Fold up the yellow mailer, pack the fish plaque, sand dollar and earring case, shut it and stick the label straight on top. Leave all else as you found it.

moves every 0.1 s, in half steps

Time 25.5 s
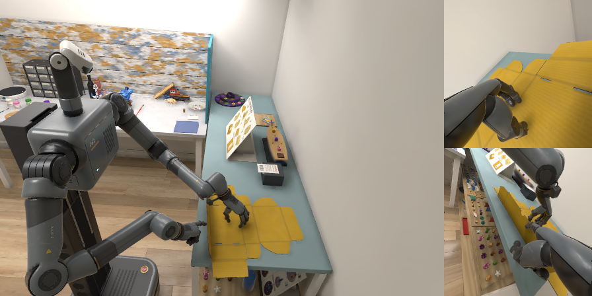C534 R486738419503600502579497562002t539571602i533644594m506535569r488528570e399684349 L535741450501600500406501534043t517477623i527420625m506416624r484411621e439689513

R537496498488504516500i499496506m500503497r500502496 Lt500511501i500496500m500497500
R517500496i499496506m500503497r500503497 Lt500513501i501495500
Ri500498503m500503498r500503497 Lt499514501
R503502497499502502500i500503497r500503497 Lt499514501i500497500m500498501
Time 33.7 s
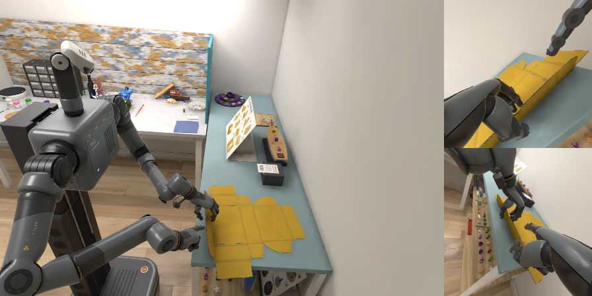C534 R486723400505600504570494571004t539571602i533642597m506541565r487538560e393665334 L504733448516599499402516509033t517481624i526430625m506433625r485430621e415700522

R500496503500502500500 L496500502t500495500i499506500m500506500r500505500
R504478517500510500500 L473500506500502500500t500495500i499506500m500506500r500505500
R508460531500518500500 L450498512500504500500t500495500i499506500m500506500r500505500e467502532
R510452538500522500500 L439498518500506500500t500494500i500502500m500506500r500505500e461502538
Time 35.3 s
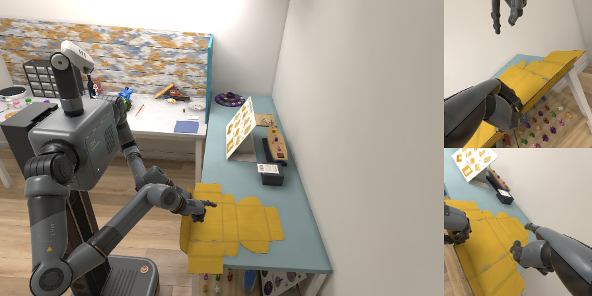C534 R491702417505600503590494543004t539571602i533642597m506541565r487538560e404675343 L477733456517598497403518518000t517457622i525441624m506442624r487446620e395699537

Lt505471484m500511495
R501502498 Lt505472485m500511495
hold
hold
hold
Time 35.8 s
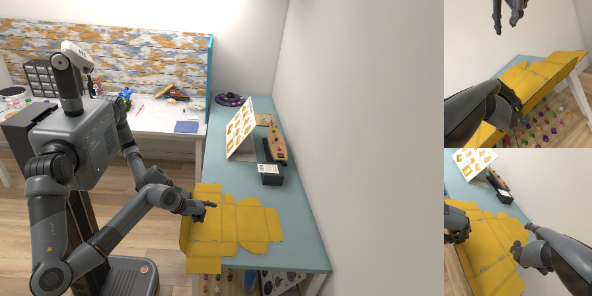C534 R491702417505600502590494543004t539571602i533642597m506541565r487538560e404675343 L477733456518598497403518517000t517457622i525441624m506443624r487447620e395699537

L490504505500504503500
L485504508500506503500
L486504507
L495506503502502501500
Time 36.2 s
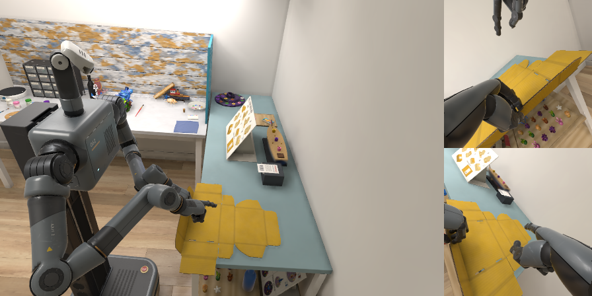C534 R491702417505600503590494543004t539571602i533642597m506541565r487538560e404675343 L476733457517598496404518520000t517457622i525442623m506443624r487446620e394699539

hold
hold
hold
hold
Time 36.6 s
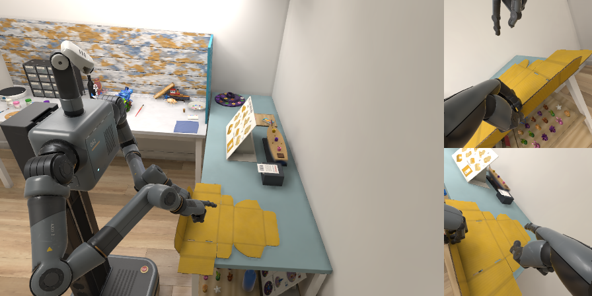C534 R491702417505600503590494543004t539571602i533642597m506541565r487538560e404675343 L475733457517598496404518521000t517458622i524443623m506444623r487447620e394698539

hold
R543492500499510504500t496481513i498483515m500498516r501497515 L500500500t503478489i499512495m500506497
R584486499498522509500t480445522i494440528m500521552r500517551 Lt501492497i500504499m500502499r500501500
R600482498498524509500t480449518i494445524m500534553r498536556 L502500501t500501500i500499500m500499500r500499500
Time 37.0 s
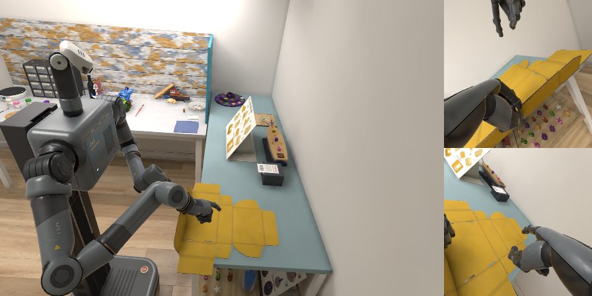C534 R500700416502600502593498536012t533550616i530619615m506539589r488535582e413676347 L475733457517598496404517521000t517458622i524443623m506444623r487447620e394699539

R600482498499524507500i496462510m500534534 L503498503t500501500m500498500r500498500
R598482498498524506500t493487501i499485501m500522511r498522511 L502486501t500501500i500498500m500498500r500497500
R595482498498524506500m500510504r499513503 L500470497500502500500t500501499i500498500m500497500r500497500e514500502
R596482497498524506500 L504440493500506503500t500507500i501494500m500494500r499493500e527500500
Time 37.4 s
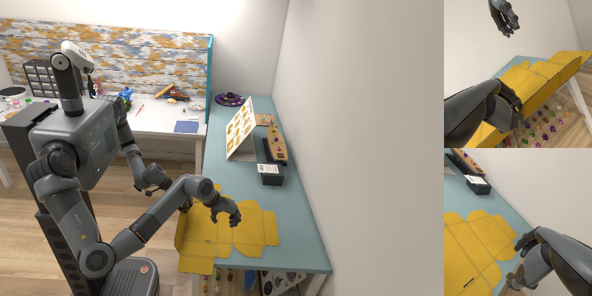C534 R522697416496600500598504518045t517516624i526579625m506577624r485574620e431673357 L475730457517599496404517521003t517461622i525440623m506442623r487444620e395699539

R599482496498524506500 L515424486502506507500t500517501i501487501m500488501r499490500e543504484
R599482496498524506500 L542446470502500515500t500516501i501489501r499490501e573512447
R591486497498522506500 L567486457504492525500t500509501i500495501m500494501r499491501e590514419
R556492496499514504500 L561526461504490522500m500498501
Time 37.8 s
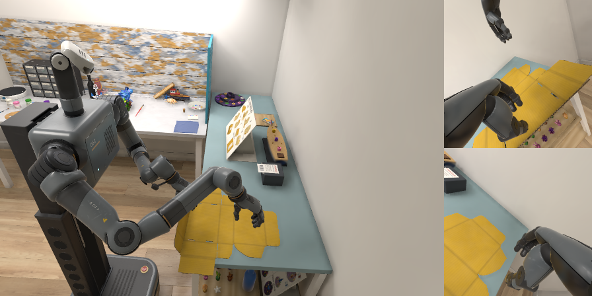C534 R540693415490600500600510503046t517515624i526579625m506578625r485579621e447664370 L481719452508600498403509522030t517476623i526429624m506431624r486434620e409701529

R520496496 L541558472502492515500i500501500
R498498499 L516582488502496507500
L501586498
L497558503
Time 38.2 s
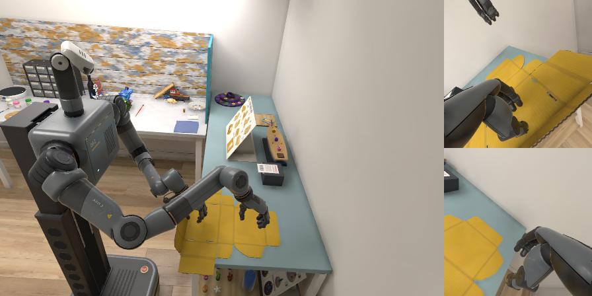C534 R544692414489599500599511498046t517515624i526579625m506578625r485579621e448663372 L489735447498600501402498517031t517477624i526430625m506430625r485430621e412701523

L497522503
hold
hold
hold
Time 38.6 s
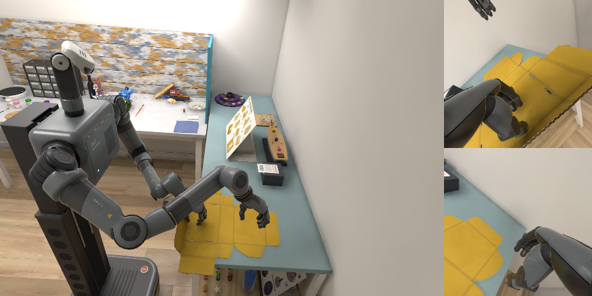C534 R545693414489599500599511498046t517515624i526579625m506578625r485579621e448663372 L489738447498600500402498517031t517477624i526430625m506430625r485430621e411701524

hold
L500500500
R501500498
hold
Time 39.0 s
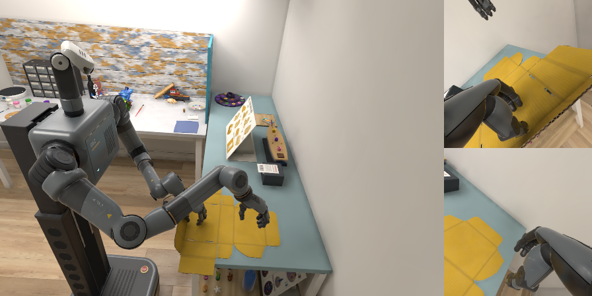C534 R545692414489599500599511498046t517515624i526579625m506578625r485579621e448663372 L489738447498600500402498517031t517477624i526430625m506430625r485430621e411701524

L500500500
hold
R499498502
L502506501
L503514500
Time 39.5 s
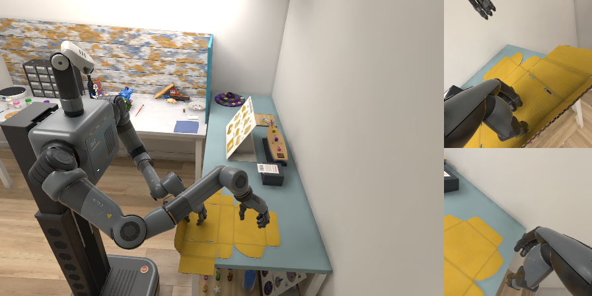C534 R545692414489599500599511498046t517515624i526579625m506578625r485579621e448663372 L489738447498600500402498517031t517477624i526430625m506430625r485430621e411701524

L506520500
L507522498500498500500
L503518500499498492500
L497518500500500479500i500497501m500497501e481500518
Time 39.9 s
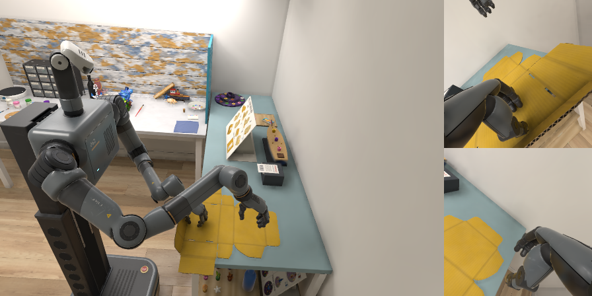C534 R544692414489599500599511498046t517515624i526579625m506578625r485579621e448663372 L490741447502600500401502517029t517478624i525433624m506432624r485430621e410701524

L495518503501500469500i500496501e473500524
L495520503501498466500t500499500i500495501m500496501e467502522
L497520503499498465500i500494501
L499520504500500463500
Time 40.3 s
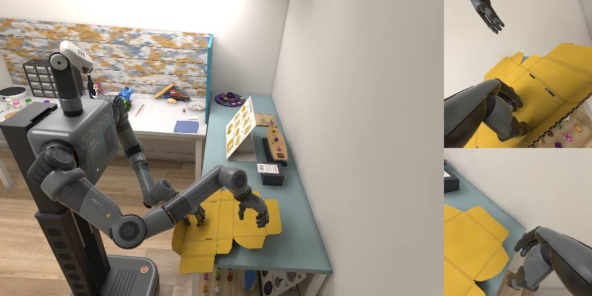C534 R544692414489599500599511498046t517515624i526579625m506578625r485579621e448663372 L489741447524597499404524516030t517478624i525433624m506431624r485430621e404702528

R511518499 L500520506500500463500t500498500i501493502m500496502
R525546498 L502520504499498465500
R534566501 L505518504500498473500
R535570499 L507516504501500487500t500497499i500495501
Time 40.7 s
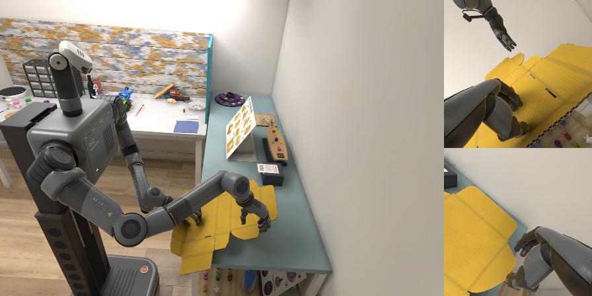C534 R547698414489599500599511498046t517515624i526579625m506578625r485579621e449664375 L488742447549587497414549516032t517478624i526430625m506429625r485430621e400701530

R516558500
R486532501
R469510502 L513514503503498508500
R470500503500498497500i499493500 L516512503503498521500t500496500
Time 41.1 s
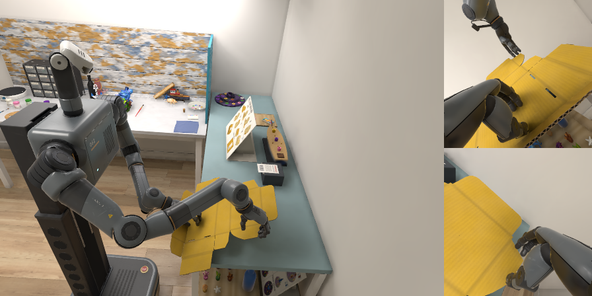C534 R547706414491600500600509498052t517515624i527587625m506581625r485579621e447667374 L488742447550587498415550516033t517478623i526430625m506429625r485430621e400701530

R475500504500498497500i499489500 L519512503502500531500
R472500507500498500500i499485500 L519512503502500537500e522502487
R468502509500498500500i498482499 L516514503501500538500t500495500e529500485
R461508508501498498500i498479499 L514514502501500538500
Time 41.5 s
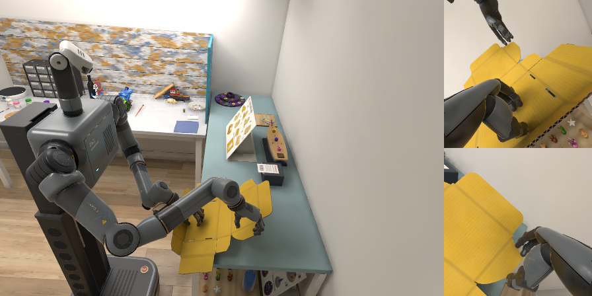C534 R541703414496600500600504498052t517515624i527589625m506579625r485579621e442670369 L489741447527596498405527516032t517479624i526430625m506429625r485430621e403702528

R454512507501498498500i498478498 L513516501504500535500i501494501
R447514506500496500500i498481498 L510516501502500528500t500495500
R438504504500498500500 L507518501501502523500i500495500m500498500
R427488505e462512464 L507518501501502523500
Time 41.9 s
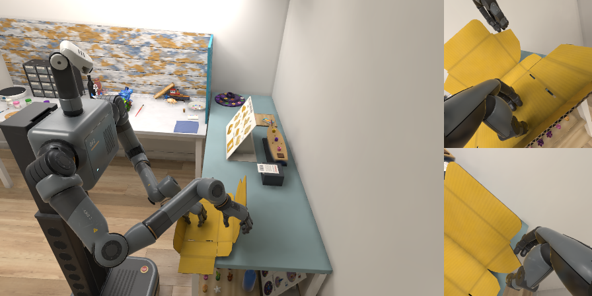C534 R531704416499600500600501499043t517515624i526571624m506579625r485579621e434676364 L490741447508600499402508517032t517477624i526429625m506429625r485430621e408702524

R418480505500498506500i500497500 L504518501503500521500
R415480503501498508500i500499500 L500518500504500517500t500500499
R415486503499500510500i501509501 L498516499504500511500t500502499
R415494506499500513500i501510501 L499518502t500503500i500496501
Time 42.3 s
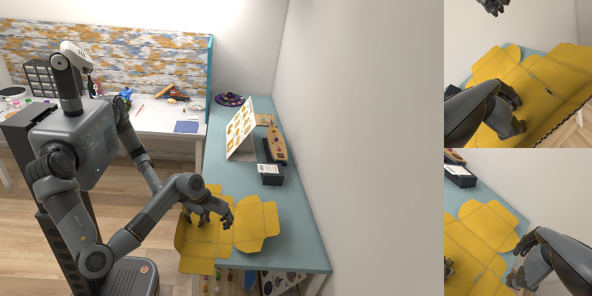C534 R510700417496600500600504499042t517515624i526570624m506578625r485579621e425678357 L490741447497600500401497517029t517474623i526429624m506429624r485430621e411702522

R416506508499500513500i501508501 Lm500498501
R417516507499500513500 L497518500m500498502
R418526505499500513500i500502500 Li500496502
R421536505499500513500
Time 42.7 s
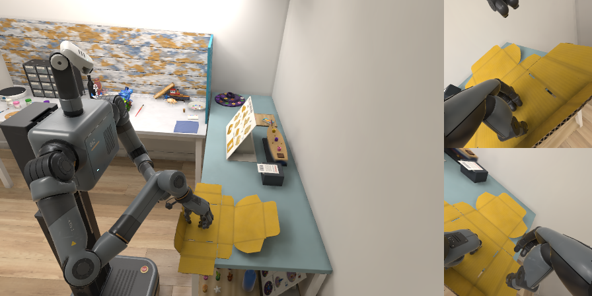C534 R491703419487599500599513499046t517515624i526578625m506578625r485579621e416681354 L490740447497600500401497517031t516477624i526429624m506429624r485430621e411702522

R442532502501500511500e464506487
R476516500
R497506500
hold
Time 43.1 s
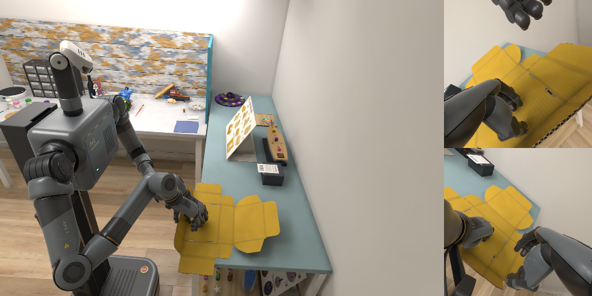C534 R482707420483599500599517499046t517515624i526578625m506578625r485579621e411682352 L490740447497600500401497517031t516477624i526429625m506429625r485430621e411701522

Li500496501m500498501
hold
hold
R507502498 Li500496500
R508504497
